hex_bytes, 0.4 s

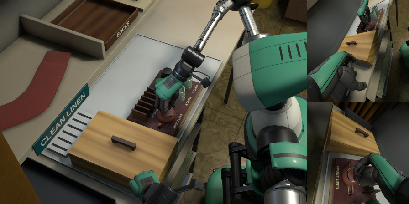R 51 976 815, -3 100 3, -84 -1 -55, 6, tips 15 36 124, 24 57 125, 6 56 125, -10 43 57, -22 41 51. L -3 909 434, 1 100 0, 34 0 -94, 48, tips 15 -4 124, 15 -89 125, 6 -44 74, -10 -40 66, -22 -39 60. Base. Camera 1866, 0 76 65, 100 0 0

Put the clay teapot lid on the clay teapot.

800800800800800800FFF8008008008008008008008008008008008008008008008008008008008008005AB7FF8848008367A680D7E67759997F37F493281882D8A8800800800
